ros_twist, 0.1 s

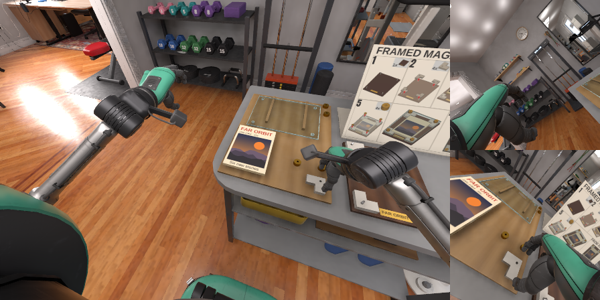R 474 -124 859, 0 -1 -100, 100 0 0, 57, tips 15 11 125, 24 83 126, 7 83 126, -10 40 66, -21 39 59. L 524 319 1013, 66 13 -74, -74 -3 -67, 57, tips 15 -11 124, 24 -83 125, 6 -83 126, -10 -40 66, -22 -39 60. Base. Head 19 42. Camera 131 28 1295, 61 25 -75, 33 -94 -4

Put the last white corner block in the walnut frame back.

right_twist: {linear: {x: -0.006, y: 0.004, z: -0.047}, angular: {x: 0.00, y: 0.00, z: -0.05}}
right_gripper: {position: 0.057}
right_thumb: {thumb_x: 0.000, thumb_y: 0.000, thumb_z: 0.000}
right_index: {index_x: 0.000, index_y: 0.000, index_z: 0.000}
right_middle: {middle_x: 0.000, middle_y: 0.000, middle_z: 0.000}
right_ring: {ring_x: 0.000, ring_y: 0.000, ring_z: 0.000}
right_little: {little_x: 0.000, little_y: 0.000, little_z: 0.000}
left_twist: {linear: {x: 0.000, y: 0.000, z: 0.000}, angular: {x: 0.00, y: 0.00, z: 0.00}}
left_gripper: {position: 0.057}
left_thumb: {thumb_x: 0.000, thumb_y: 0.000, thumb_z: 0.000}
left_index: {index_x: 0.000, index_y: 0.000, index_z: 0.000}
left_middle: {middle_x: 0.000, middle_y: 0.000, middle_z: 0.000}
left_ring: {ring_x: 0.000, ring_y: 0.000, ring_z: 0.000}
left_little: {little_x: 0.000, little_y: 0.000, little_z: 0.000}
cmd_vel: {linear: {x: 0.000, y: 0.000}, angular: {z: 0.00}}
head: {pan: 0.00, tilt: 0.00}
